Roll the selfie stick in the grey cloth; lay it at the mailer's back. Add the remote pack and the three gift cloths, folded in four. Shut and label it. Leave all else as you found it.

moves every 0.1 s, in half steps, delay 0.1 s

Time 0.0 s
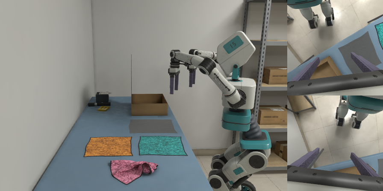C513 R601605774500600500466500406128e665550810 L554602698500600500466500406128e595547636

hold
R500496500 L500496500
R500484500e500484500 L500484500e500484500
R500470500e500468500 L500470500e500468500
R500460500e500460500 L500458500e500460500
R500450500e499458498 L500450500e501458502
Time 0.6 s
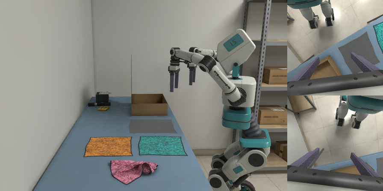C513 R601599774500600500466500406128e665545810 L554595698500600500466500406128e595541637

R500450500e499458498 L500452500e501458502
R500458500e500460500 L500458500e500460500
R500464500e500460500 L500462500e500460500
R500462500e500460500 L500460500e500460500
R500460500e500460500 L500462500e500460500
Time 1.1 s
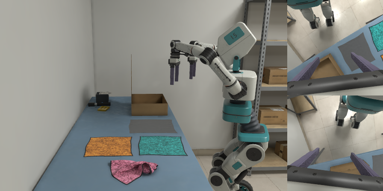C513 R601586774500600500466500406128e665533810 L554583698500600500466500406128e595530637

R500458500e500460500 L500460500e500460500
R500460500e500460500 L500460500e500460500
R500462500e500460500 L500462500e500460500
R500470500e501462502 L500470500e499462498
R500482500e501472504 L500482500e499470496
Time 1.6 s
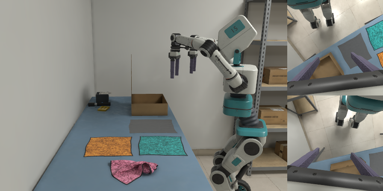C513 R601575774500600500466500406128e665522810 L554572698500600500466500406128e595519637

hold
hold
R500500500
hold
hold
B503500500
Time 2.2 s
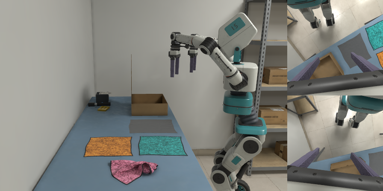C513 R601575774500600500466500406128e665521810 L554572698500600500466500406128e595517636

B512500500
B526500500
B540500500
B550500500
B556500500
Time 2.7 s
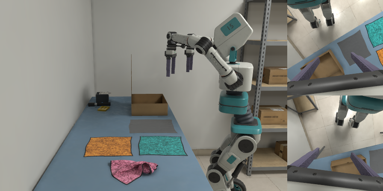C513 R589575778500600500466500406128e650521816 L542572703499600500466500406128e580517642

B558500499
B557500499
B552500500
B542500500
B530500500
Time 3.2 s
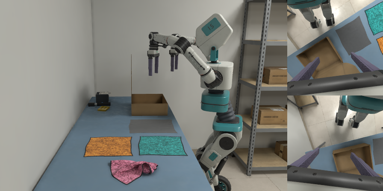C513 R559575789500600500466500406128e622521826 L512572714500600500466500406128e552517652

B517500500
B505500501
B499500504
B499500510
B502500516
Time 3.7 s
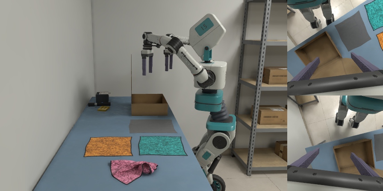C513 R553575790500600500467500406128e616521828 L507572715500600500466500406128e549517653

B504500521
R497500499 B504500526
B504500532
B505500537
L499500498 B506500542
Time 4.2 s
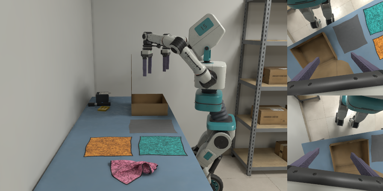C513 R544575782500600500476500403128e602520825 L506572702500600500476500403128e554517644

B507500546
B507500551
B507501555
R499500498 B508501559
B508501563
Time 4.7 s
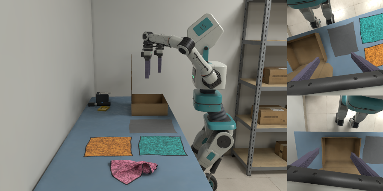C513 R529575764500600500495500400128e576520817 L507572679500600500495500400128e566517630

B508500567
L502500499 B509500570
B510501573
B510501575
B510501577
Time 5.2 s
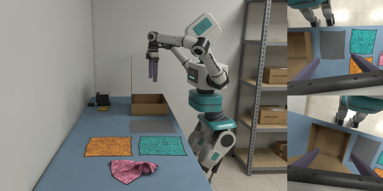C513 R514575735500600500522500403128e545520799 L517572647500600500522500403128e587517616

B510501579
B511501581
B511500582
B511500583
B511501583
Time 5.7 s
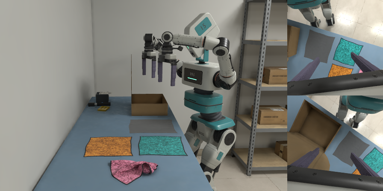C513 R508575699500600500552500414128e518520768 L538572615500600500551500414128e615517608

L502500499 B511501583
B510501583
B510501583
B511501582
B511501580
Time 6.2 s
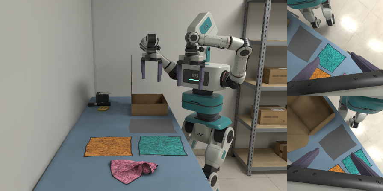C513 R514575661500600500576500435128e501520730 L569572591500600500576500435128e644517608

B510501578
B510501577
B510500574
B509500571
B509501568
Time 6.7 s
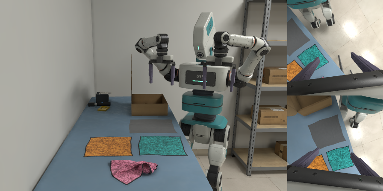C513 R530575629500600500592500461128e497520691 L603572578500600500592500461128e669517617

B508501565
B508500561
B508500557
B507500553
L499500498 B506501549
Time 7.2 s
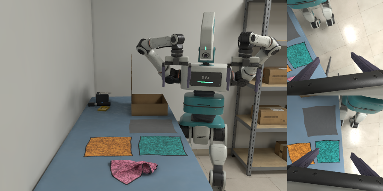C513 R549575608500600500599500484128e502520661 L632572576500600500599500484128e687517629

B506501544
L498500501 B505500539
R498500501 B504500535
B504500530
B503500524
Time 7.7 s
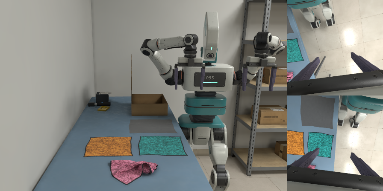C513 R564575597500600500600500500128e509520643 L651572579500600500600500499128e696517639

B502500518
R498500501 L498498501 B502500513
R498500501 L498498501 B501500507
hold
hold
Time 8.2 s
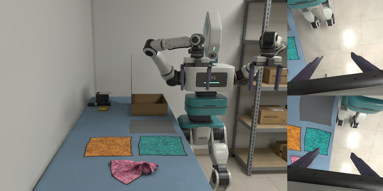C513 R570575593500600500600500505128e511520638 L657572580500600500600500505128e698517642

hold
hold
hold
B497500500
B490500500
B481500500
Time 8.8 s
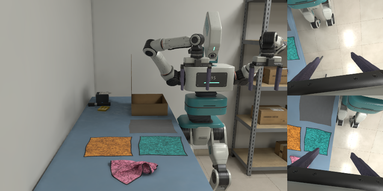C513 R570575594500600500600500505128e511521640 L657572581500600500600500505128e698517643

B472500499
B464500499
B456500499
B450500500
B444500499
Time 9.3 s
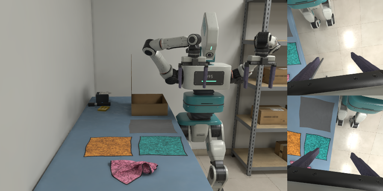C513 R568575614500600500600500505128e510521662 L656572600500600500600500504128e697517664

B440500499
B436500499
B434500499
B433500499
B433500499
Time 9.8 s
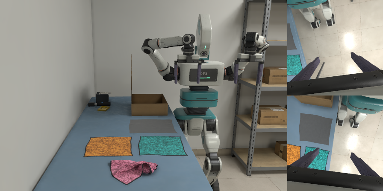C513 R566575649500600500600500504128e508521698 L654572635500600500600500504128e695517700

B434500499
B436500499
B440500499
B445500499
B450500499
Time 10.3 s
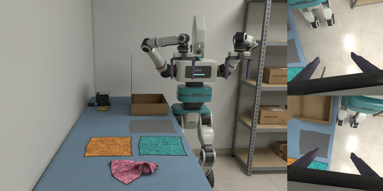C513 R565575685500600500600500504128e506521733 L652572671500600500600500504128e694517734

B457500499
B464500499
B472500500
B481500500
B490500500
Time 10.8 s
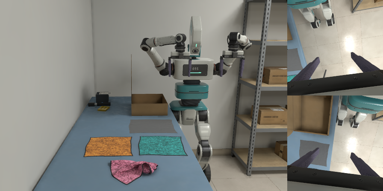C513 R564575706500600500600500504128e505521752 L651571691500600499600500503128e693517753

hold
hold
hold
B500500499
B499500498
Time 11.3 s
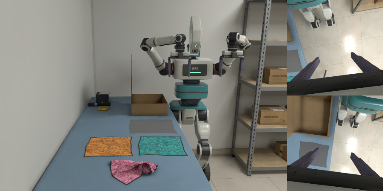C513 R563575707500600500600500504128e505521753 L651572692500600500600500503128e693517753

B499500497
B500500496
B500500494
B500500493
B500500492
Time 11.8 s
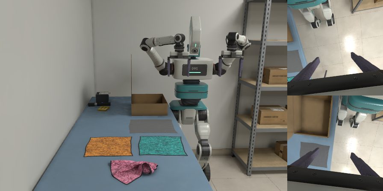C513 R562575708500600500600500502128e504521755 L649572691500600500600500502128e692517752

B500500490
B500500489
B500500488
B500500487
B500500486
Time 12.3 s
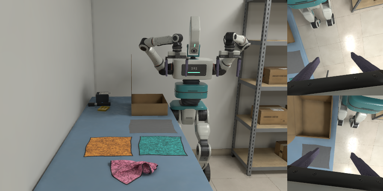C513 R558575710500600500600500498128e502521759 L644572690500600500600500498128e689517748

B500500485
B500500484
B500500484
B500500484
B500500483
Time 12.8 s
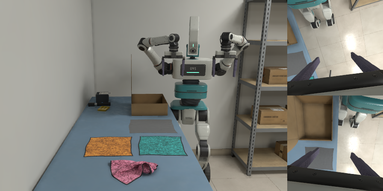C513 R552575713500600500600500492128e499521766 L636572688500600500600500492128e685517743

B500500483
B500500483
B500500483
B500500483
B500500483
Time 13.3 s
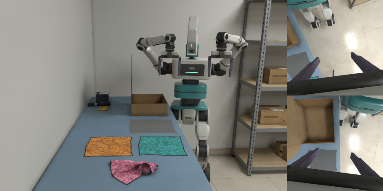C513 R545575716500600500599500485128e496521773 L628572686500600500599500485128e680517737

B500500484
B500500485
B500500485
B500500486
B500500487
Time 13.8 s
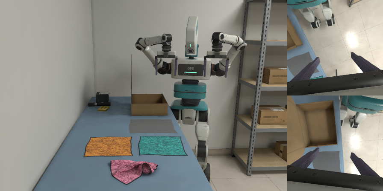C513 R540575720500600500598500479128e494521779 L621572684500600500598500479128e676517733

B500500488
B500500489
B500500490
B500500492
B500500493
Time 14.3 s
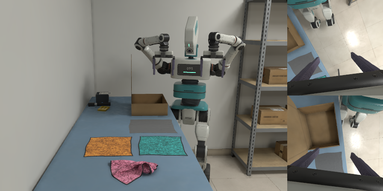C513 R536575723500600500597500475128e493521784 L615572684500600500597500475128e673517730

B500500494
B500500496
B500500498
hold
hold
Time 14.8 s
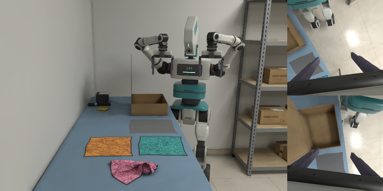C513 R534575724500600500596500473128e493521785 L613572684500600500596500473128e672517729

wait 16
R500494500e500494500 L500494500e500494500
R500478500e500478500 L500478500e500478500
R500462500e500464500 L500462500e500464500
R500452500e502458499 L500452500e498458501
R500450500e502458499 L500450500e496458501
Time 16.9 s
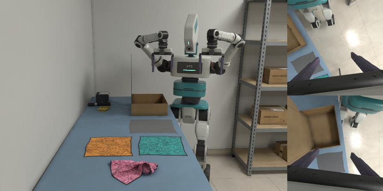C513 R534567724500600500596500473128e493514785 L613564684500600500596500473128e671510729

R500456500e502458499 L500456500e498460501
R500462500e500460500 L500462500e502462499
R500462500e500460500 L500462500e502460499
R500466500e498462501 L500466500e502460499
R500480500e496468500 L500478500e504468499
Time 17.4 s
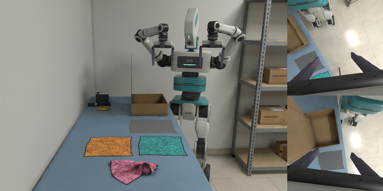C513 R535555724500600500596500473128e493502785 L613552684500600500596500473128e671499729

R500494500
hold
hold
hold
hold
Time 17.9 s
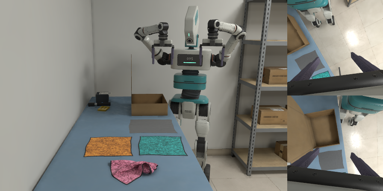C513 R534555724500600500596500473128e493501785 L613552684500600500596500473128e672497729

R496492482494504500500
R491486463485508499500
R484478446476512498500
R478470434471516498500
R473468431469516497500e497496514
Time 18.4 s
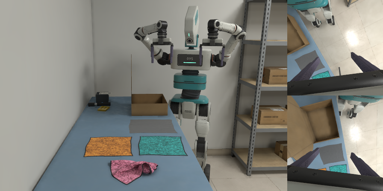C513 R531550713500599484594494465128e492501786 L613552684500600500596500473128e672497729

R471468434467516497496
R470466441465518498500
R467466446467518497500
R464468449467518497500
R464468454468516499500
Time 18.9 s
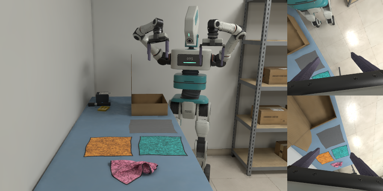C513 R522541696498589454586479454124e489501791 L613552684500600500596500473128e672497729

R460466461468516499500
R459464464467518497497e484506532
R457466469467518497500e481510530
R455466476467516497500e472524523
R454466481467516497500e470528524
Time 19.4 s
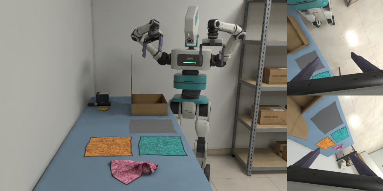C513 R511531687490571430578462450121e483505798 L613552684500600500596500473128e672497729

R451466484469518497500
R452466490471518491500
R450466497475516484496
R446466505479514478500e470540524
R440464511480514473494e470546524
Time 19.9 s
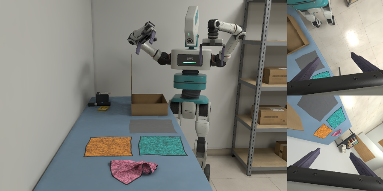C513 R497522685485552416564440451121e476513805 L613552684500600500596500473128e672497729

R435464515481514473500
R435462520480514473500 L500500500
R432462525480514473500
R430466530480514473497
R431470532480516473500
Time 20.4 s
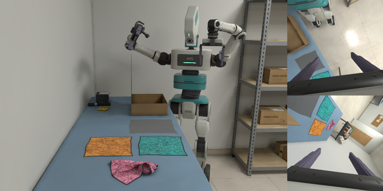C513 R478512692485539409538417458112e470525814 L613552684500600500596500473128e672497729

R431472532481516473500
R433476533482514475500
R436484534482514475497
R440492535485514471500
R443500536488514468500
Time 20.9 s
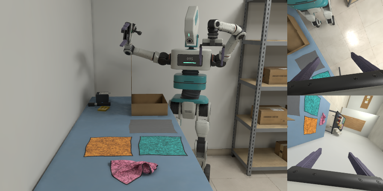C513 R460506701481528406509405470109e467536822 L613552684500600500596500473128e672497729

R445506537493512469500
R447510541496510467497
R448516545498510465500
R451518546496512465500
R450524548496512467500
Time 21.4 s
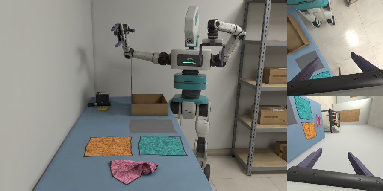C513 R445510713480529406475406476106e466544828 L613552684500600500596500473128e672497729

R451528552498510467496
R454532553498510465500
R454536555496512465500
R455542557496512467500
R457544556498510467500
